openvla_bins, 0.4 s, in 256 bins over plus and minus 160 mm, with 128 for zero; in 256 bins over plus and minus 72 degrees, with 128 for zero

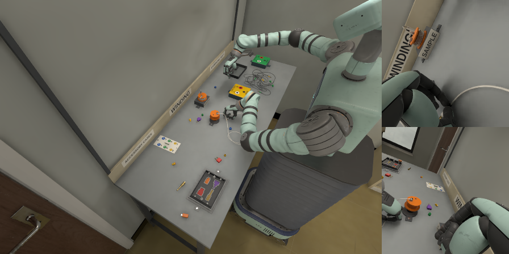R 227 -299 1198, 6 88 47, -88 27 -40, 0, tips 18 37 68, 15 40 104, 5 36 63. L 224 -51 1210, -11 79 61, 85 39 -35, 0, tips 14 -31 90, 16 -46 90, 5 -36 61. Base. Camera 906, -3 -64 -77

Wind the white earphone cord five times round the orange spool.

128 128 128 128 128 128 0 128 128 128 128 128 128 128 128 128 128 128 128 128 128 128 1 128 128 128 128 128 128 128 128 124 128 128 128
